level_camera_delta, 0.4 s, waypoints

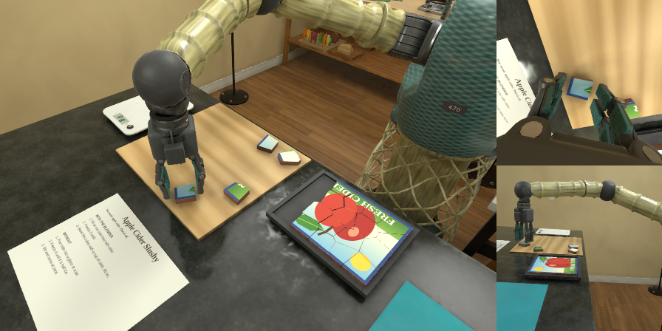R -134 455 440, 0 100 0, 98 0 22, 55. Camera 505, 0 68 73, 100 0 0

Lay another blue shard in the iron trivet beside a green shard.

R500515500
